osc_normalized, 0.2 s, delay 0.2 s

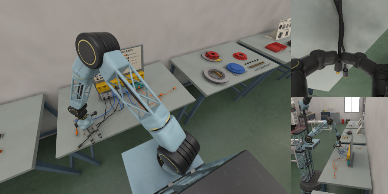R 507 444 50, -12 13 -98, -91 -42 5, 1, tips 0 -14 158, 30 106 170, 0 11 160, -30 106 170. Base. Camera 10 174 915, 57 -26 -78, -41 -91 0

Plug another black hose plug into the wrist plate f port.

[0.050, -0.104, 0.129, 0.098, 0.100, -0.156, 1.00, 0.000, 0.007, -0.006, 0.000, -0.008, 0.004, 0.000, -0.013, -0.012, 0.000, -0.010, 0.004, 0.000, 0.000, 0.000]
